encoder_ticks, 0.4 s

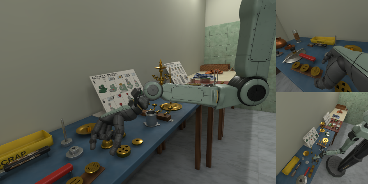R joints -41 -3 103 19 -49 32, 412 434 72, -21 64 -74, 95 31 -1, 41, tips 19 15 149, 20 98 150, 8 53 90, -13 48 80. Torso joints 666. Base. Camera 10 646 357, 69 -69 -23, -72 -69 -8
1577,2010,3217,2270,1490,2417,41,19,15,149,20,98,150,8,53,90,-13,48,80,666,0,0,2048

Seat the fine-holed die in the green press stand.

1568,2014,3205,2264,1503,2426,41,20,15,149,19,97,150,8,53,90,-14,49,80,665,0,0,2048
